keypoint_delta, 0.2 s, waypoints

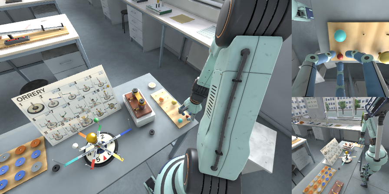R 253 653 383, 0 100 0, -4 0 100, 30, tips 0 -23 147, 20 12 147, -20 11 146. Base. Camera 1540, 0 78 63, 100 0 0

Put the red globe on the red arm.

R500507500500500505501500496t500501500i500500500m500500500 B500500500
